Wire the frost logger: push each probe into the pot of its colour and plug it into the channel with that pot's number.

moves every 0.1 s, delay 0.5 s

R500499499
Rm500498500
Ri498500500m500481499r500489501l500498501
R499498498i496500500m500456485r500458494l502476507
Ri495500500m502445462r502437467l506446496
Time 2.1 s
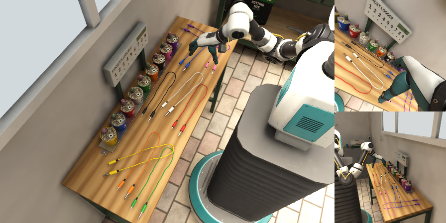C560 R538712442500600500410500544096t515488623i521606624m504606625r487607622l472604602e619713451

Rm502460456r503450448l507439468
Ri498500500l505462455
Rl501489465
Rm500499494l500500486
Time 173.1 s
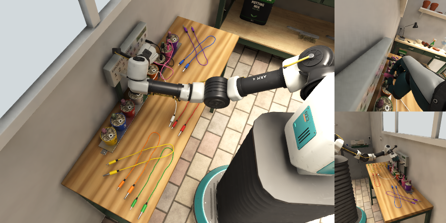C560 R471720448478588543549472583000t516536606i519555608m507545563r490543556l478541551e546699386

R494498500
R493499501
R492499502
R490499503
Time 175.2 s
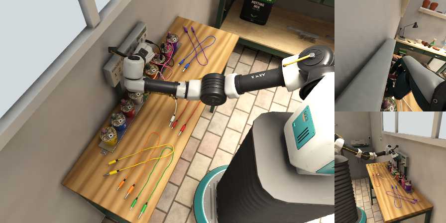C560 R468719450477587543550472582013t516527607i517566607m507544569r490541559l478539555e543695387

R534492477499494500500l500500502
R537499476498489499500
R536505476497483499500l500500502
R532508477497477499500
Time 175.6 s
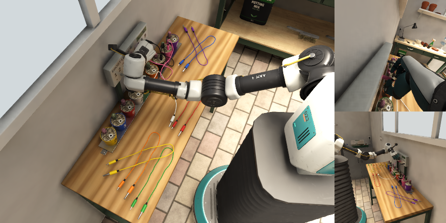C560 R470713446477587543550472582011t517529607i518566608m507543573r490540565l479539557e545698385

R527510478496474499500
R525511478496474499500
R523512479496474499500
R521513480496474499500
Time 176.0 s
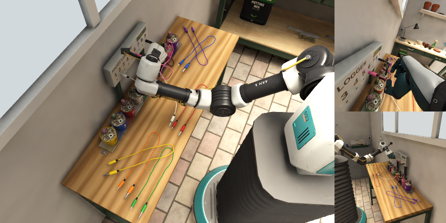C560 R484711437473588538540474588011t517529607i518566608m507543574r490540566l479539559e559713380

R519515481496473498500
R518517481496473498500
R515519483496473499500
R513522483495473499500
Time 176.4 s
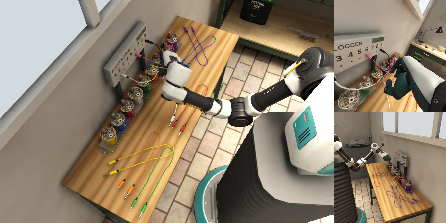C560 R495716427463591521504479598011t517529607i518566608m507543574r490540566l479539560e578725378

R510523485495473499500
R507525485495473499500
R505528486495473499500
R503530487495474498500
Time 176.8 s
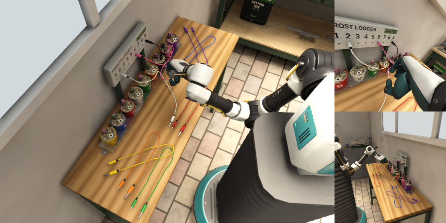C560 R503725418461592498461486591011t517529607i518565608m507543574r490540566l479539560e596730383

R502532488495474498500
R500533488495473499500
R498532490496474499500
R497529492496477499500
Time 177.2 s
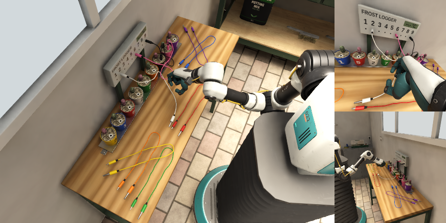C560 R507734412467592479432492572011t517529607i518565608m507543574r490540566l479539560e613728399

R497525494496482499500
R497519495497486500500
R498511497499491500500
hold
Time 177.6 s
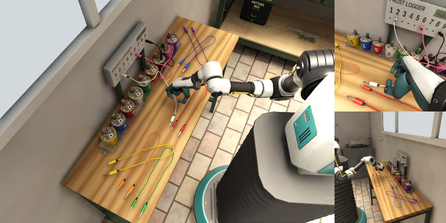C560 R508748406481591463409497541011t517529607i518565608m507543574r490540566l479539560e619722412

hold
hold
R499499499
R499499498500499500500
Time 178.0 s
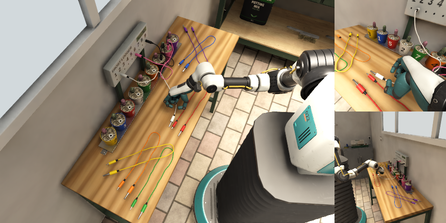C560 R508758403492589455401499517011t517529607i518565608m507543574r490540566l479539560e616721415

R498501495500496500500
R497502491500492500500
R496504487500489500500
R495505486500488500500
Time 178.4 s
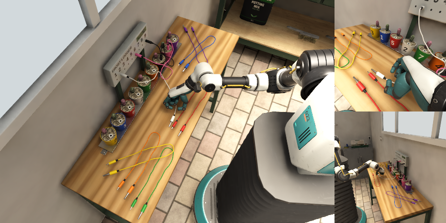C560 R508759403493589455401500515011t517529607i518565608m507543574r490540566l479539560e616721415

R495507487500490500500
R496510489500492500500
R498512492
R499512495
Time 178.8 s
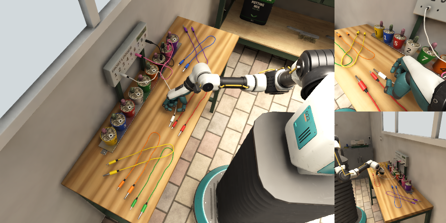C560 R507760400498589455400500505011t517529607i518565608m507543574r490540566l479539560e613722413

R500511497
R500509499
R500505499501499500500
hold
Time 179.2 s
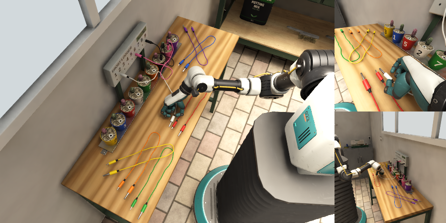C560 R506765396503589454400500493011t517529607i518565608m507543574r490540566l479539560e608724409

hold
R500502499t499505500i500495500
hold
hold
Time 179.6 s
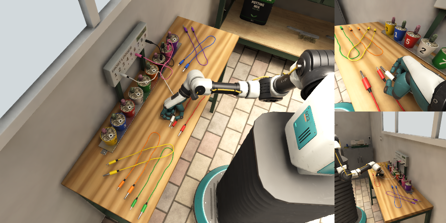C560 R506768395503589455400499493011t518529606i518565608m507543574r490540566l479539560e607725407

Ri500495500
hold
Rt500503498i501496498
Rt501513494i503487493m500500498r500500497l500500498
Rt502522488i504480487m500500497
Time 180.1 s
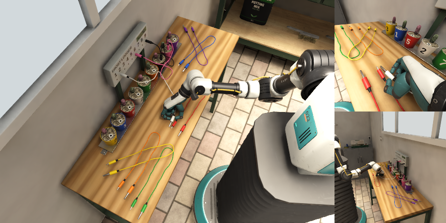C560 R506768395503589455400500493006t518532606i518562607m507543574r490540566l479539560e607725407

Rt502523487i503479486m500500497r500500497l501500497
Rm500500497r500500497
Ri503479485m500500497r500500497l501501498
Rm500500497r500500497l500500498
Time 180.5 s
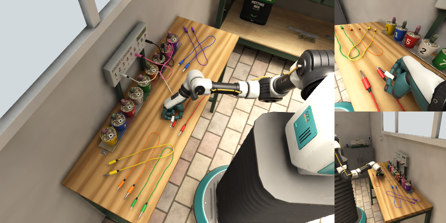C560 R505768395503589455400499493004t518533606i519559607m507543574r490540566l479539560e607725407

Rt504522487i504478485m500500497r500500497l500500498
hold
Rm500500497r500501497l500501498
hold
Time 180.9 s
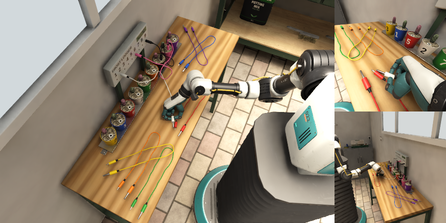C560 R505768395503589455400499493000t517536605i519558607m507544570r490540562l479539556e607725407

R501500500
R500492500m500501498r499501499l500501498
R500483499
R499476499501500500500t503520488i504479486
